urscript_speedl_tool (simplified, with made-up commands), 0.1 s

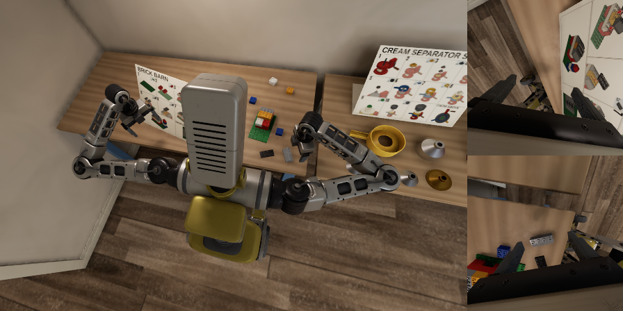R 197 821 368, 0 100 -1, 14 -1 -99, 88. L -466 756 485, 0 100 0, 73 0 69, 110. Base. Camera 907, -9 92 39, 100 10 0

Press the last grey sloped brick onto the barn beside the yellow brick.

right: speedl(in_tool([-0.075, -0.039, 0.064, -0.02, 0.02, -0.09]), a=5)
right: rq_move(52)
left: speedl(in_tool([0.000, 0.000, 0.000, 0.00, 0.00, 0.00]), a=5)
left: rq_move(0)
set_base([0.000, 0.000, 0.00])
